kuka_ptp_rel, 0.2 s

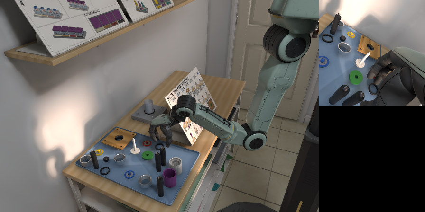R joints -43 3 127 -29 -103 37, 460 236 154, 1 0 -100, 99 -14 1, 50, tips 19 22 149, 31 91 150, 8 90 150, -13 48 80. Torso joints 680. Base. Camera -70 902 877, 53 -66 -53, -80 -59 -6

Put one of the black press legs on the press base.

PTP_REL {A1 -0.19, A2 -0.22, A3 0.14, A4 0.30, A5 0.06, A6 0.10}
GRIP(49.2)
